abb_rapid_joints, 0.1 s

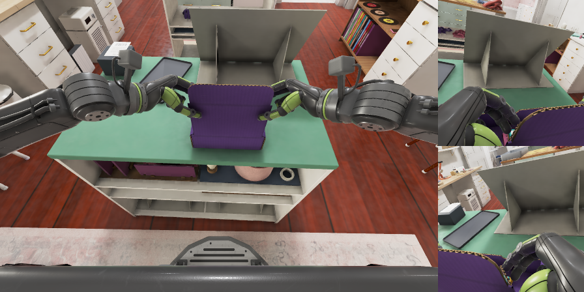R joints 89 70 -92 132 55 -34 100, 435 -107 898, 5 76 -64, 100 -5 2, 29, tips 15 23 124, 24 70 126, 6 65 125, -10 40 66, -21 39 60. L joints 69 58 -69 128 57 -44 92, 442 52 899, -2 -77 -64, -100 4 -2, 30, tips 15 -23 124, 24 -69 125, 6 -66 125, -10 -40 66, -21 -39 59. Torso joints 264. Base. Head 0 55. Camera 93 0 1227, 57 0 -82, 0 -100 0
T_ROB_R: MoveAbsJ [88.7,69.9,-92.2,132.4,55.1,-33.9,100.3], vmax, fine, tool0;
T_ROB_R: g_MoveTo 29.0;
T_ROB_R: Set_thumb [15.0,23.1,124.5];
T_ROB_R: Set_index [23.7,69.6,126.0];
T_ROB_R: Set_middle [6.0,64.6,125.5];
T_ROB_R: Set_ring [-9.8,40.5,65.6];
T_ROB_R: Set_little [-21.0,38.7,59.8];
T_ROB_L: MoveAbsJ [68.7,57.6,-68.6,128.4,57.5,-44.2,92.1], vmax, fine, tool0;
T_ROB_L: g_MoveTo 30.0;
T_ROB_L: Set_thumb [14.7,-22.6,124.3];
T_ROB_L: Set_index [23.8,-69.4,125.1];
T_ROB_L: Set_middle [6.1,-65.9,125.0];
T_ROB_L: Set_ring [-10.0,-39.9,65.7];
T_ROB_L: Set_little [-21.5,-38.9,59.4];
Set_torso [263.8];
Set_base [0.0,0.0,0.0];
Set_head [0.0,55.0];

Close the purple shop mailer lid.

T_ROB_R: MoveAbsJ [88.5,69.9,-92.0,132.8,54.5,-34.2,101.0], vmax, fine, tool0;
T_ROB_R: g_MoveTo 25.2;
T_ROB_R: Set_thumb [15.6,24.2,124.4];
T_ROB_R: Set_index [23.8,69.1,125.8];
T_ROB_R: Set_middle [6.0,59.5,125.5];
T_ROB_R: Set_ring [-9.9,40.6,65.4];
T_ROB_R: Set_little [-20.7,38.7,59.9];
T_ROB_L: MoveAbsJ [68.6,57.6,-68.5,128.8,57.1,-44.4,92.5], vmax, fine, tool0;
T_ROB_L: g_MoveTo 28.3;
T_ROB_L: Set_thumb [14.9,-23.6,124.2];
T_ROB_L: Set_index [23.8,-70.1,125.7];
T_ROB_L: Set_middle [6.1,-61.8,125.0];
T_ROB_L: Set_ring [-10.1,-40.1,65.0];
T_ROB_L: Set_little [-21.3,-38.9,59.5];
Set_base [0.0,-0.1,0.0];
Set_head [0.2,55.0];
